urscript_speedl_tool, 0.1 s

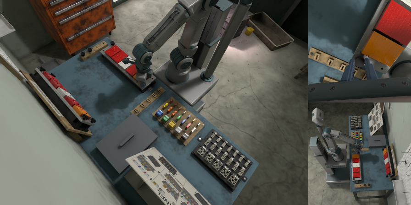R -21 795 542, 1 100 0, 22 0 98, 23. Base. Camera 873, 4 88 47, 100 -5 0

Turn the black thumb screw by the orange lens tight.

speedl(in_tool([0.000, 0.001, -0.004, 0.01, -0.01, 2.21]), a=5)
rq_move(229)
set_base([0.000, 0.000, 0.00])
